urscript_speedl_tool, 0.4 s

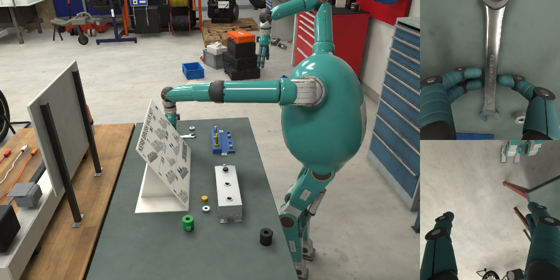R 279 573 1890, 0 100 0, -39 0 -92, 126, tips 0 -75 146, 12 74 147, -12 74 147. L -212 831 1504, 0 100 1, -9 -1 100, 25, tips 0 22 129, 12 -21 130, -12 -21 130. Base. Camera 830, -2 49 87, 100 4 0

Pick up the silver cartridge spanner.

speedl(in_tool([0.000, 0.000, 0.000, 0.00, 0.00, 0.00]), a=5) # right
rq_move(0) # right
set_thumb([0.000, 0.000, 0.000]) # right
set_index([0.000, 0.000, 0.000]) # right
set_middle([0.000, 0.000, 0.000]) # right
speedl(in_tool([0.000, 0.000, 0.000, 0.00, 0.00, 0.00]), a=5) # left
rq_move(219) # left
set_thumb([0.000, 0.007, 0.000]) # left
set_index([0.000, 0.009, -0.002]) # left
set_middle([0.000, 0.009, -0.002]) # left
set_base([0.000, 0.000, 0.000])
